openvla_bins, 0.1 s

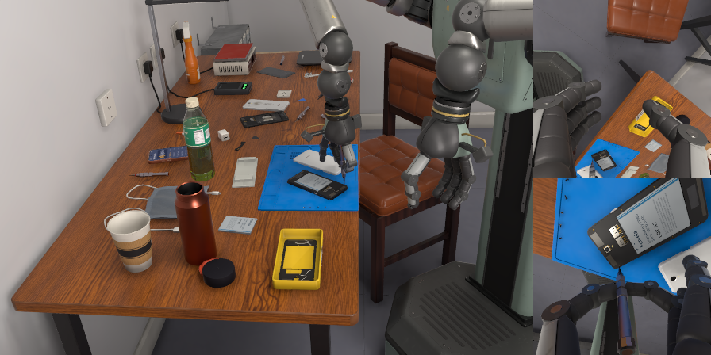R 194 -24 1449, 16 84 51, -33 -45 83, 5, tips 0 -13 129, 23 81 144, 0 10 131, -23 81 144. L 289 34 1012, -8 90 42, -91 10 -40, 52, tips 0 36 145, 23 -34 146, 0 -34 146, -23 -34 146. Base. Camera 770, -8 -87 -49

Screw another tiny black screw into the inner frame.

129 128 128 131 159 146 0 128 128 128 128 128 128 128 128 128 128 128 128 128 128 128 128 128 128 106 128 128 128 128 128 128 128 128 128 128 128 128 128 128 128
